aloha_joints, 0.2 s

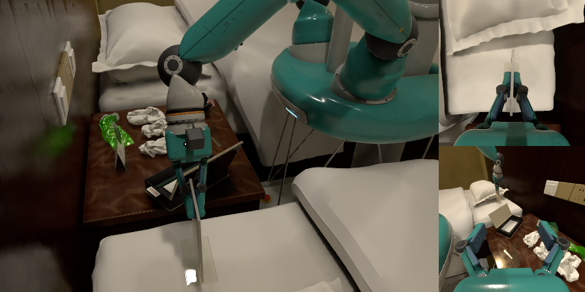R joints 42 37 142 79 69 -11, 373 -152 236, 49 87 -7, 87 -49 2, 96. L joints 14 44 83 -62 57 111, 558 453 173, 2 50 -86, 100 -5 0, 3. Torso joints 399. Camera 629 910 608, -20 -80 -56, -97 24 0
[0.242, 0.770, 1.447, -1.090, 0.989, 1.941, 0.03, 0.735, 0.637, 2.486, 1.384, 1.203, -0.186, 1.00, 0.399]

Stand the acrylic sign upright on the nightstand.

[0.159, 0.814, 1.390, -1.068, 1.019, 1.912, 0.00, 0.735, 0.637, 2.485, 1.384, 1.202, -0.186, 1.00, 0.399]
